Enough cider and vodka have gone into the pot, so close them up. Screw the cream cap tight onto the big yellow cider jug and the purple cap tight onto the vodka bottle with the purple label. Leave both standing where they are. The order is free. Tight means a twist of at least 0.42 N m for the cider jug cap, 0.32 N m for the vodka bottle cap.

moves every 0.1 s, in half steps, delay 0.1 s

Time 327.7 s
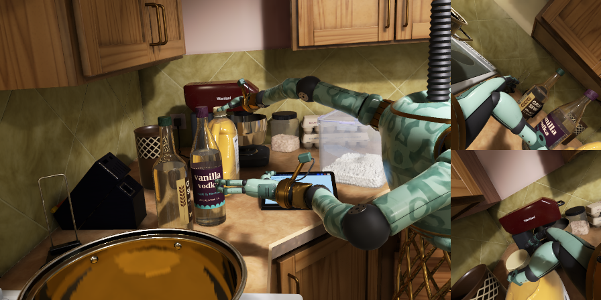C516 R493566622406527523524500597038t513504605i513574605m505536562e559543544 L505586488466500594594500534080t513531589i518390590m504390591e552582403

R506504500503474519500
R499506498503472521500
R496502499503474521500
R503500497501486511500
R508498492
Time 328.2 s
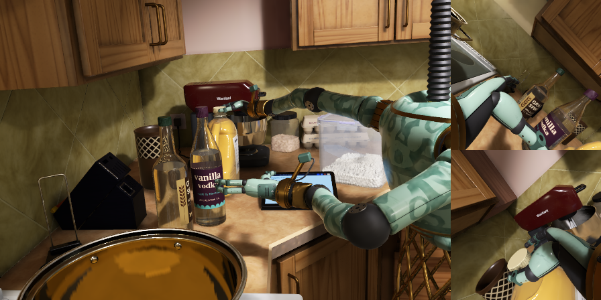C516 R491567624401511502502500600038t513504605i513574605m505536562e564554553 L505586489466500594594500534080t513531589i518390590m504390591e552581403

hold
hold
R509498490
hold
Rt500504500i500495500
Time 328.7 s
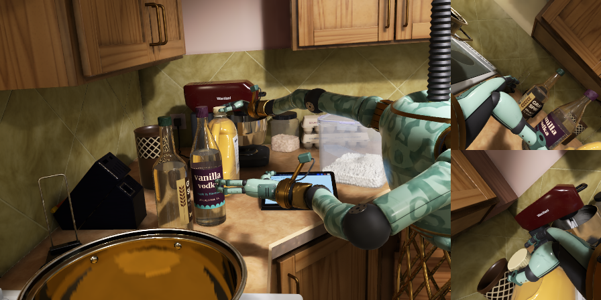C516 R491566623401511502502500600038t513504605i513574605m505536562e564554553 L505586488466500594594500534080t513531589i518390590m504390591e552581403

hold
Ri500495500
Rt500499500i500495500
Rt500498500i500495500
Ri500495500
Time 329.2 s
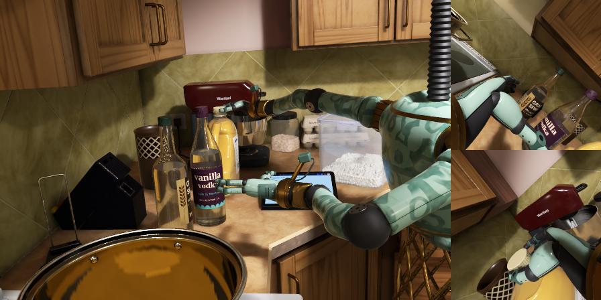C516 R492566623401511502502500600033t512506605i513566605m505536562e564554553 L505586488466500594594500534080t513531589i518390590m504390591e552581403

Ri500495500
Ri500495500
Ri500495500
Ri500495500
Rt500503500i500497499
Rt501508500i501493498m500500499
Rt501514499i501488497m500500497
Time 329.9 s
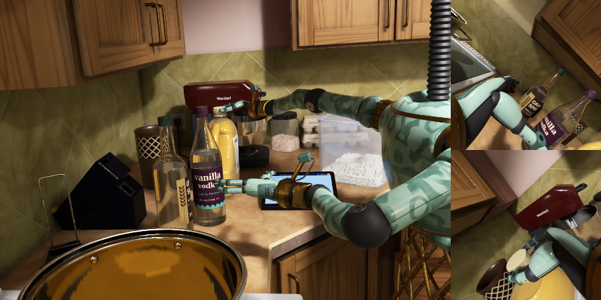C516 R492567624401511502502500600031t513505605i513560606m505536562e564554553 L505586489466500594594500534080t513531589i518390590m504390591e552581403

Rt500514499i501487497
R505496487501506502500t500514499i501486497m500500497
R504498483500520502500t501514499m500500497
R503500480500530500500
R503500480500534498500m500500497
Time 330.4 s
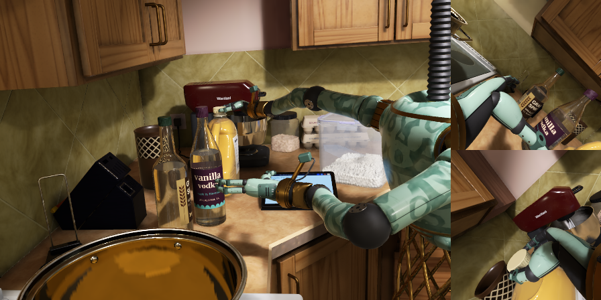C516 R492566623401510512512500599028t512508604i512560605m505536558e560549548 L505586489466500594594500534080t513531589i518390590m504390591e552581402

R504498483500534498500
R505498487500534500500
R509498490500532500500t501512499m500500498
R509496490500524502500
R510494494500516502500
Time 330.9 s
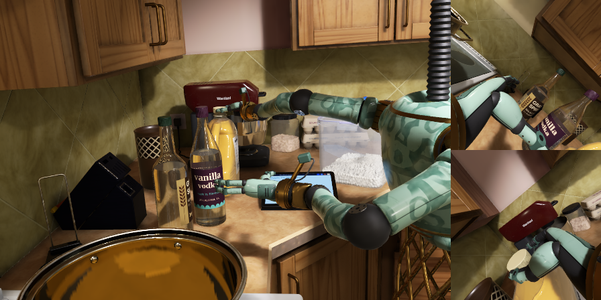C516 R492566622410511542542499591028t512508605i512560605m505536555e549556535 L504586488465500594594500535080t513531589i518390590m504390591e552581402

R510494494500514502500m500501499
R500496484500516502500
R495498480500524502500t503516499m500501499
R502498482502524500500 L501500496
R508498485504514499500t503513499
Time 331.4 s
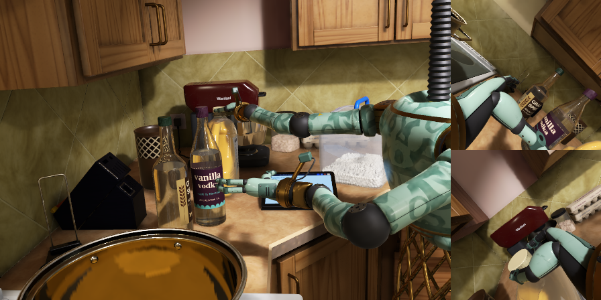C516 R491567622417511555555501583028t511508604i512560605m505537553e550567536 L505586489466500594594500534080t513531589i518390590m504390591e552581403

R505496487
hold
hold
R508496492
hold
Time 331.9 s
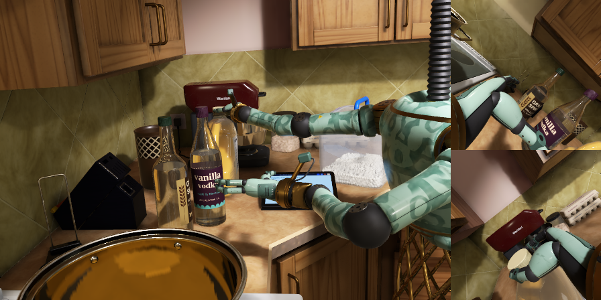C516 R491567622421511560561500580028t512509604i512561605m505538553e551567538 L505586489466500594594500534080t513531589i518390590m504390591e552581402

hold
Re500490502
R509496490t500506500i501492499
Rt500501500i500501500
Rt500498500i500501500
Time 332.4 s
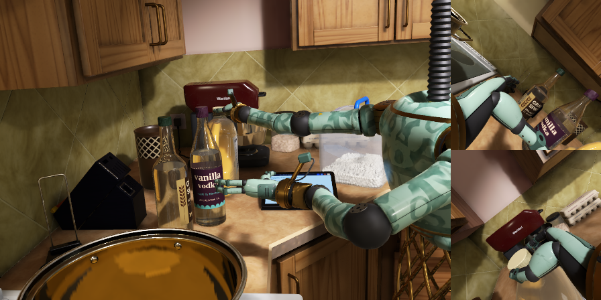C516 R491567621421511560561500580028t512509604i512562606m505538553e550566537 L504586488465500594594500535080t513531589i518390590m504390591e552582402

Rt500497500i500502500
Rt500495500i500502500
R510498492t500492500i500510500m500499502
Rt501496500i501511499m500500505
Rt501500500i501508499m500500506
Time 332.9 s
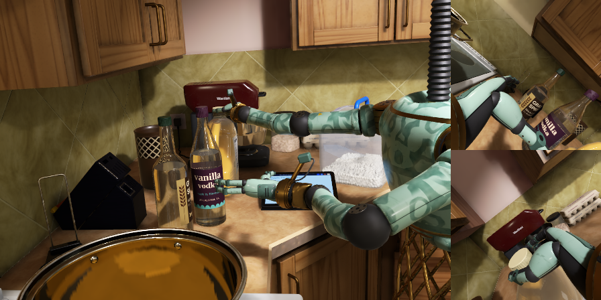C516 R491567621421511560560500580038t512503604i511570606m505537554e550567536 L504586488465500594594500535080t513531589i518390590m504390591e552582403

Ri501502500m500500505 L505498497
Rm500500505
hold
Ri500499500
R510496492500492502500m500500501
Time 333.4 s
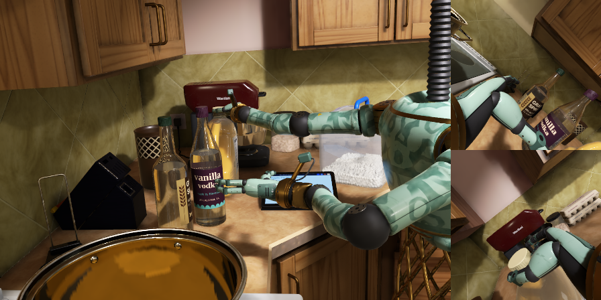C516 R491567621421511560560500580039t513504604i513575606m505537561e550567536 L505586488466500594594500534080t513531589i518390590m504390591e552581403

R516494496500478502500
R521496499500472500500
R523500500500474498500
R515502498500472498500 L504500499
R509500496500468500500
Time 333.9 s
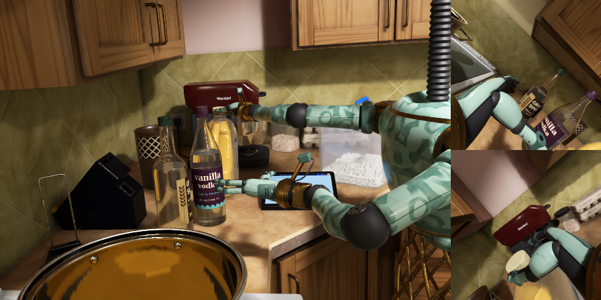C516 R493566622411511545545500589039t513504604i513574605m505537562e548557534 L504586488466500594594500534080t513531589i518390590m504390591e552581403

R505498497500466500500
R502498499500466500500
R500498500500464500500
R496498499500464500500
R498498500500470500500
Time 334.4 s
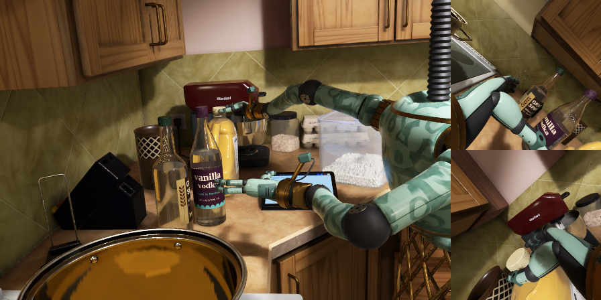C516 R492567622401510512512500599039t513504604i513574605m505537562e563549551 L505586488466500594594500534080t513531589i518390590m504390591e552582403

R504498499500484498500
hold
hold
R507498487
hold
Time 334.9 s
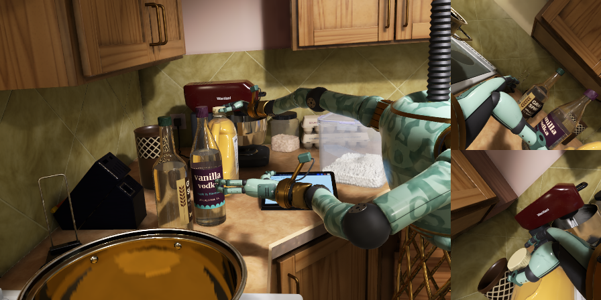C516 R491566623401511502502500600039t513504604i513574605m505537562e566553554 L504586488466500594594500534080t513531589i518390590m504390591e552582402

hold
hold
hold
Rt500504500i500496500
hold
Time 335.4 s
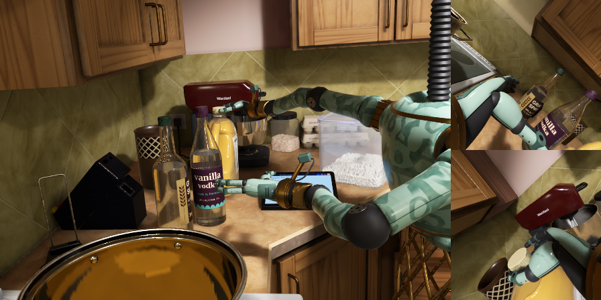C516 R491567623401511502502500600038t513504604i513574605m505537562e566553554 L505586488466500594594500534080t513531589i518390590m504390591e552582403

Rt500504500i500496500
Rt500504500i500496500
Rt500504500i500495500
Rt500504500i500495500
Rt500504500i500495500
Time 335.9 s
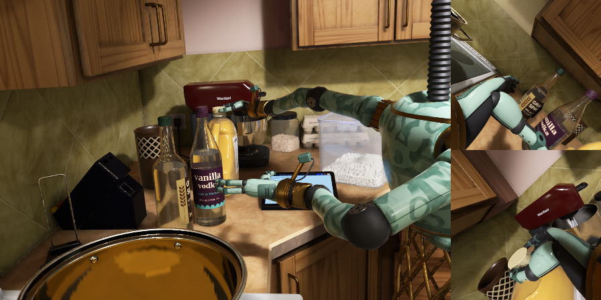C516 R491567623401511502502500600029t513510604i513567605m505537562e566553554 L504586488466500594594500534080t513531589i518390590m504390591e552582403

Rt500499500i500495500
Rt500503500i500497500
Rt501508499i501492499m500500498
Rt501514498i501488498m500500497
Rt501515498i501487497
R507498489501508502500t501516498i502486497m500500497
R506498485501522502500i502485497
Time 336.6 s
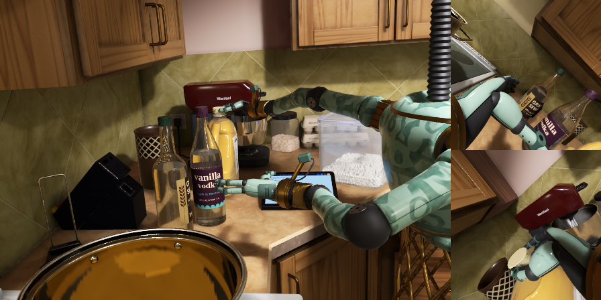C516 R491567623401510502502500600026t512512604i512564605m505537559e565552553 L505586488466500594594500534080t513531589i518390590m504390591e552582403

R508498484500530500500m500500497
R508498485500534498500
R507498487500534498500
R509496490500534500500m500500498
R514498495500530502500
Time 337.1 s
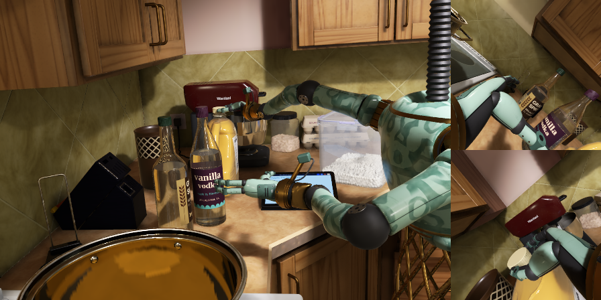C516 R491567622406511531531499595025t513512605i513564605m505537556e554548540 L504586488465500594594500535080t513531589i518390590m504390591e552582402

R516498496500522502500e467558467
R516496496500516502500i501486497m500500498e476560473
R520492503499514504500e489570487 Le499500504
R517490498501512504500e498578493
R505494487499514504500i502490498m500501499e508568502
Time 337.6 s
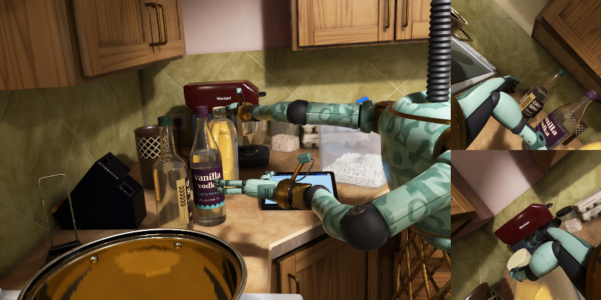C516 R491567622412512547547500588027t512509605i512561605m505537553e549564535 L504586488466500594594500534080t513531589i518390590m504390591e552582403

R502496482499524504500
R506496483501526502500
hold
R508494492
R510494492502500500500
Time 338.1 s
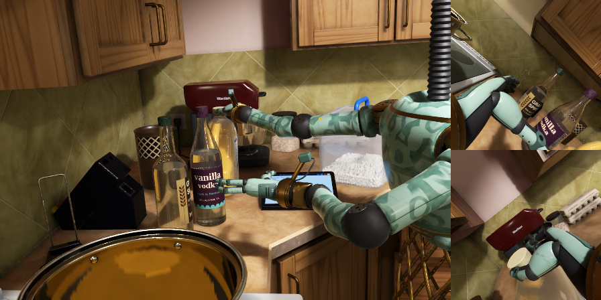C516 R491567621421511560560500580026t512512605i513563605m505538553e551569537 L505586489466500594594500534080t513531589i518390590m504390591e552582403

Ri501486498
L504498499
Rt501508499i501493499
Rt501500500i501500500
Rt500498500i500501500
Rt500497500i500502500
Rt500496500i500503500
Rt501493500i501508500m500499502 L503500497
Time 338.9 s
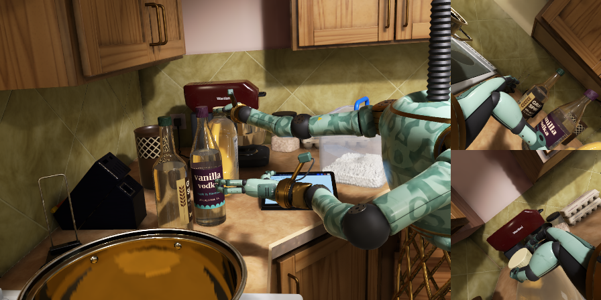C516 R491567621421510560560500580030t512509605i512567605m505538553e551569538 L504586488465500594594500535080t513531589i518390590m504390591e552582403

Rt501495500m500500505
Ri500505500m500500505
Rm500500505
Rm500500504
R511496490m500499504
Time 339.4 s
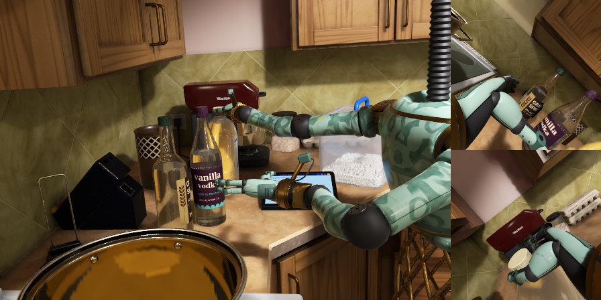C516 R491567621421510560560500580039t512504605i513574605m505537559e551569538 L504586488466500594594500534080t513531589i518390590m504390591e552582403

Rm500499503
R509496490500492500500
R512496493498480500500m500500501
R526494502502478500500e483472477
R538494512504488501500e487440493
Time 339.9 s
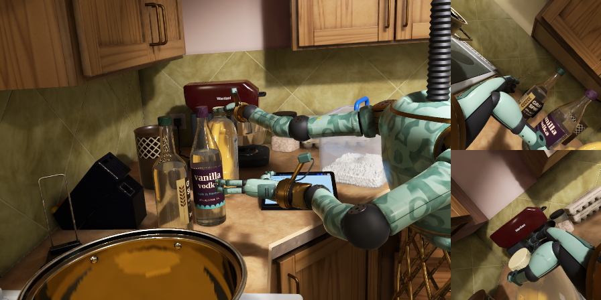C516 R492566622414510551551500586038t513504605i512574605m505537562e548566533 L504586488466500594594500534080t513531589i518390590m504390591e552582403

R519504497500486498500e500428506 Le499500504
R505506489499482498500e513438516
R502502490498480500500e521454524
R505500495498476500500
R505500497500470500500
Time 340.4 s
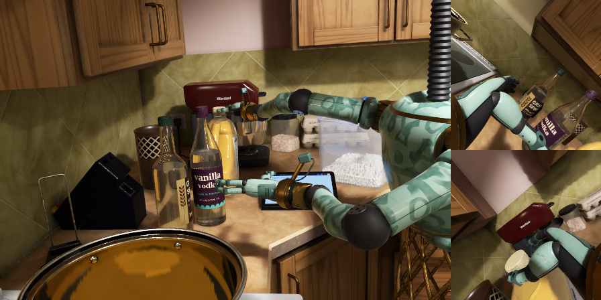C516 R493567621407510536536500593039t513504605i512574605m505537562e552549538 L504586488466500594594500534080t513531589i518390590m504390591e552582403

R504500499500466500500
R502498500500466500500
R500498500500466500500
R496498499500466498500
R502498500502478499500
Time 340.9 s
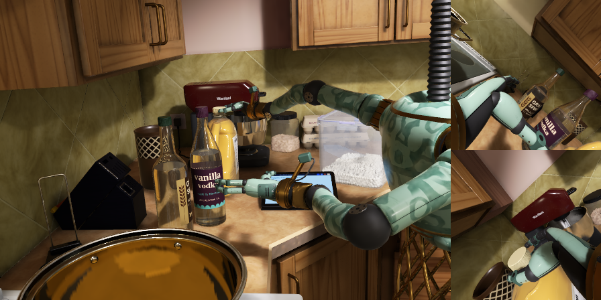C516 R491567622401510504505501600039t513504605i512574605m505537562e565550553 L505586488466500594594500534080t513531589i518390590m504390591e552582403

hold
R507500489500498498500
hold
hold
Rt500502500i500498500
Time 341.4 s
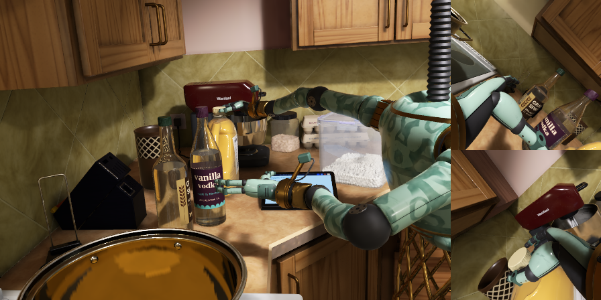C516 R491567623401510501501500600039t513504605i512574605m505537562e566553554 L504586488466500594594500534080t513531589i518390590m504390591e552582402

Rt500504500i500496500
Ri500496500
Rt500504500i500496500
Rt500503500i500495500
Rt500503500i500495500
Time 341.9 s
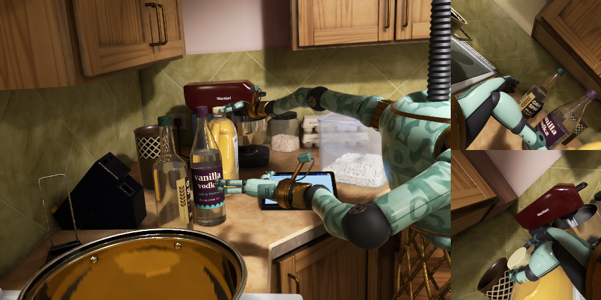C516 R491567623401511501501500600031t513509605i513568605m505537562e566553554 L504586488466500594594500534080t513531589i518390590m504390591e552582403

R507496489t500504500i500495500
Rt500504500i500495500
Rt500504500i501500500
Ri501496500
Rt500508499i501491499m500500498
Rt501513498i501485497m500500497
Rt501513498
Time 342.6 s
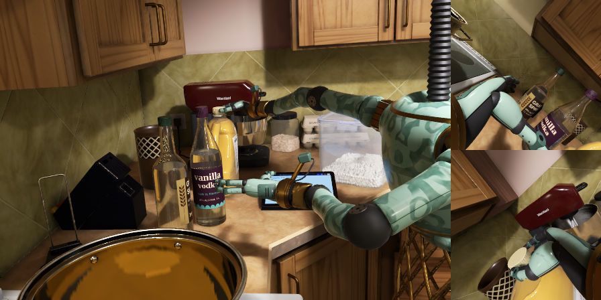C516 R491567623401511501501500600026t513512604i513565605m505537561e566552554 L504586488466500594594500534080t513531589i518390590m504390591e552582402

R505498489501510502500t501514498i501484497m500500497
R502498484500524500500i502485497m500500497
R502498484499532498500t501515498
R503500486500534498500m500500497
R505500487502536500500
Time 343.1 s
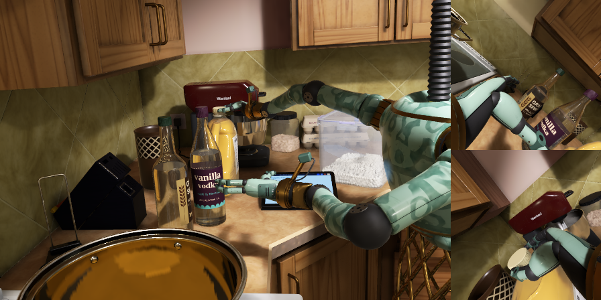C516 R491567622403511523523500597026t513512604i513564605m505537557e559547547 L504586488465500594594500535080t513531589i518390590m504390591e552582402

R507498489500536500500
R513498497500530500500m500500498e458556454
R513496497502520500500e471562466
R509494496501512502500i501488498m500501498e483564479 Le499498506
R513490499499510504500e494570490
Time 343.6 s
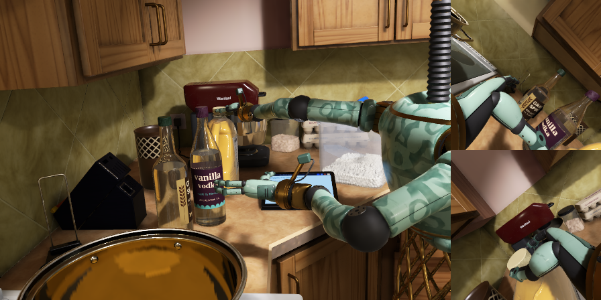C516 R491567622411511545545499589027t512510605i512562605m505537554e550559536 L504586488465500594594500535080t513531589i518390590m504390591e552582403

R508492492500510502500e500570500
R498498483500518502500t504517498i502489498e511552507
R497498479501526502500e517516523
R506496483504524501500
R507496487i502485497
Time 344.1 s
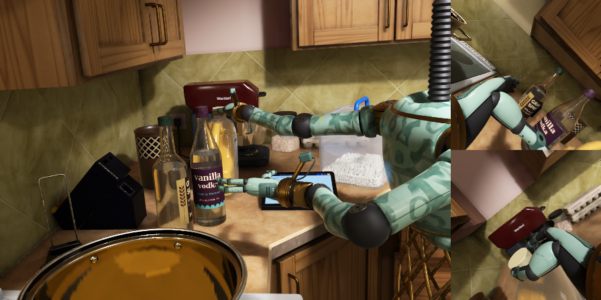C516 R491567622420511559560501580026t512513604i513564605m505538553e552568539 L505586489466500594594500534080t513531589i518390590m504390591e552581403

hold
R509494490
R509496490
hold
R510496492
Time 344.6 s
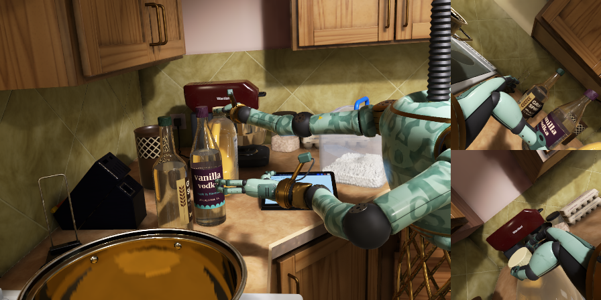C516 R491567622421510560561501580025t512514604i513565605m505538553e552568539 L505586488466500594594500534080t513531589i518390590m504390591e552582402

Re500490502
hold
Rt502511499i501487498
R509496490t501504500i500494500
Rt500499500i500501500
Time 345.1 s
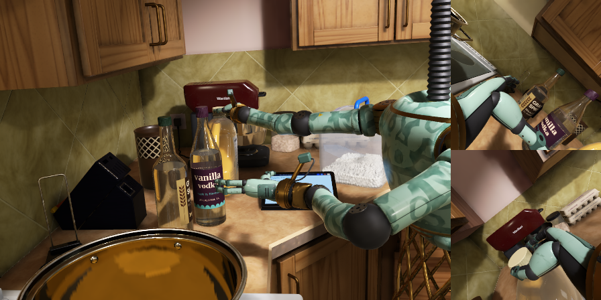C516 R491567622421510560560500580026t512513605i512565605m505538553e551567538 L504586488465500594594500535080t513531589i518390590m504390591e552581402

Rt500498500i500501500
Rt500496500i500502500
Rt501495500i501503500
Rt501492500i501506500m500499503
Rt501494500i501506500m500500505
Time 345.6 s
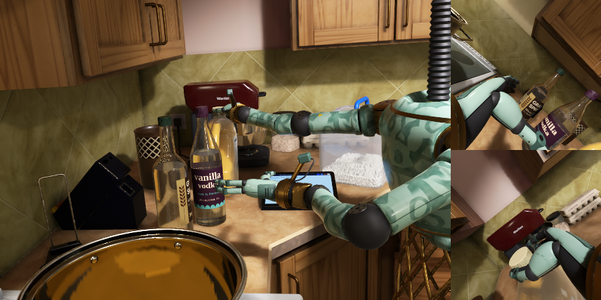C516 R490567621421510560560500580033t513508605i513571606m505538553e551567538 L504586488465500594594500535080t513531589i518390590m504390591e552581403

Ri500504500m500500505
Rt500499500i500501500m500500505
Rm500500504
Ri500499500m500499504
R513496491e495496495
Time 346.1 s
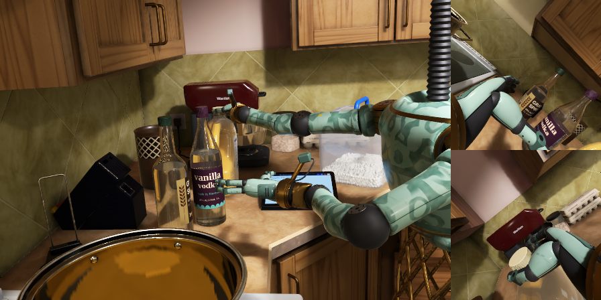C516 R490567621421510560560500580039t513505605i513575606m505537561e551567538 L504586488466500594594500534080t513531589i518390590m504390591e552581403

R513494491500488500500
R516494494500474500500
R523496500502470500500
R522500501500472500500
R515502500500470498500
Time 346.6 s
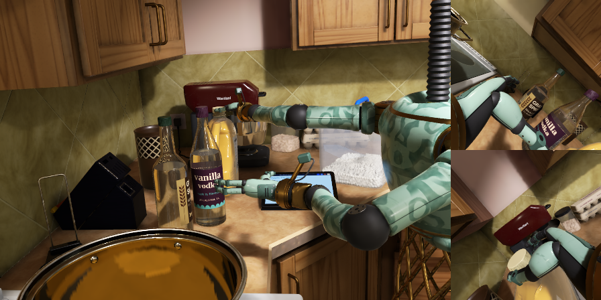C516 R492567622410510543543500590038t513505605i513574606m505536562e549556534 L504586488466500594594500534080t513531589i518390590m504390591e552582403

R509500498500466500500
R504498499500466500500
R500498500500466500500e542504554
R496500499500464500500
R494500499500464500500
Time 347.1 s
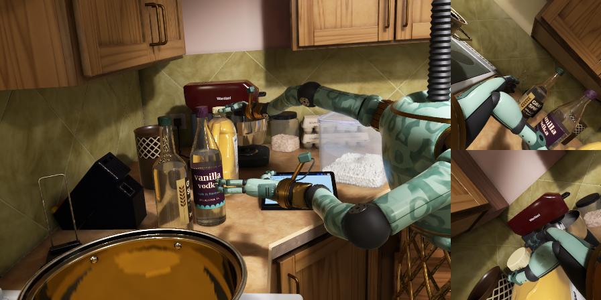C516 R491567622401510512512500599038t513505605i513574606m505536562e561549549 L505586488466500594594500534080t513531589i518390590m504390591e552582403

R502496499500476500500
hold
hold
hold
R507500489
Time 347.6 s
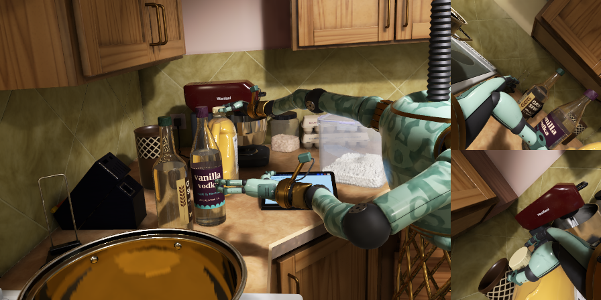C516 R491566623401510501501500600038t513505605i513574606m505536562e565554553 L504586488466500594594500534080t513531589i518390590m504390591e552582402

hold
Rt500504500i500496500
R511498490
R511496488502508500500i500496500
R508496485502522500500t500503500i500496500
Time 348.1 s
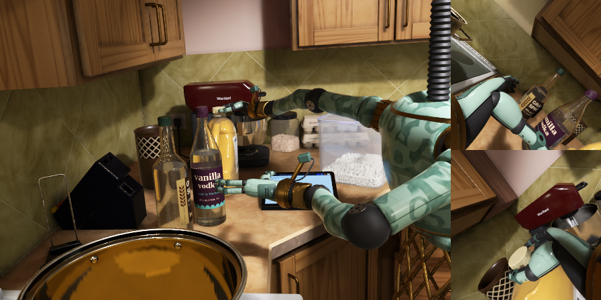C516 R491567623401510504504500600033t513508605i513570606m505536562e564552553 L504586489466500594594500534080t513531589i518390590m504390591e552582403

R506498483500530498500t500503500i500496500
R506500483499532498500t500503500i500496500
R505500487500534500500t500504500i500500499
R506498491500534500500t500504500
R508498494500530500500t500504500i500501500
